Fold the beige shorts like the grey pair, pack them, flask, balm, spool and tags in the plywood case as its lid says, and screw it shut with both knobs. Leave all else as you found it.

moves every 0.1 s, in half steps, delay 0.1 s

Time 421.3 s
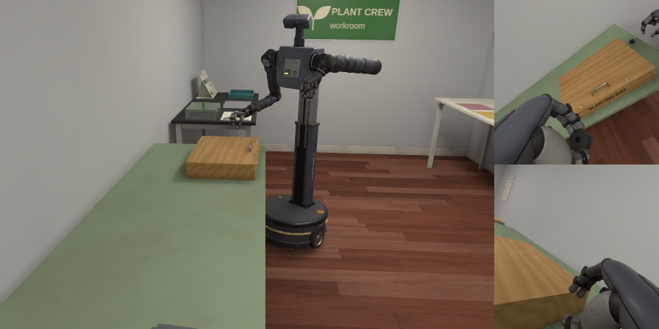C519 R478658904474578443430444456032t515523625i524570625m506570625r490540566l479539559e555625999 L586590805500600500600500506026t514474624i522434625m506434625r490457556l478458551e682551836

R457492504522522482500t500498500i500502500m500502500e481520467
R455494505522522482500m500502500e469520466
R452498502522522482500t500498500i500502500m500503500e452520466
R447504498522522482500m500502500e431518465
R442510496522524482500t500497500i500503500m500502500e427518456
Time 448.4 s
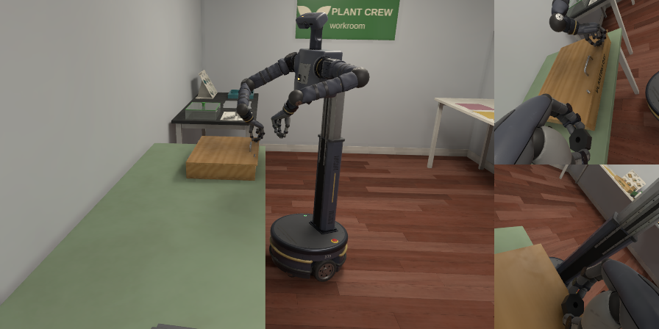C519 R515665848500600500594500534026t514525624i524565624m507568624r490543555l478542551e501592908 L543625728500600500560500420026t514475624i523435625m507433625r490457556l478458551e629553717

R502502499500558500500e506504546
R502502499498558501500
R500502500498556501500 Lt503479494
R500502500499556498500
R502502499499556498500
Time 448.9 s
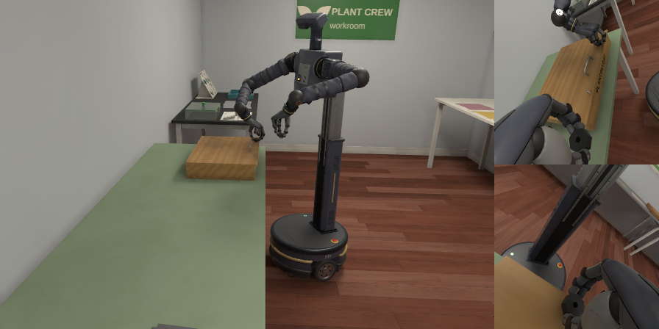C519 R515665848500600500598500482026t514525624i524565624m507568624r490543555l478542551e504593921 L543624728500600500560500420026t515475624i523434625m507434625r490457556l478458551e629553717

R502502499500558500500
R502502499500558500500t504519495m499489496e516496550
R500502500498556501500
R500502500498556501500
R500502500500556500500
